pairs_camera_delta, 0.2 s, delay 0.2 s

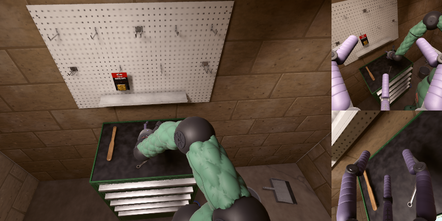R -85 102 950, 4 -28 96, 99 13 0, 64. L -318 122 249, 51 -57 65, 82 9 -56, 102. Camera 1987, 0 -69 -72

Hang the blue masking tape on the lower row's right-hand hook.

R: position x=-126 y=+70 z=+34 rotation rx=-16.2 ry=-2.0 rz=+21.0 | L: position x=+0 y=+0 z=+0 rotation rx=+0.0 ry=+0.0 rz=+0.1
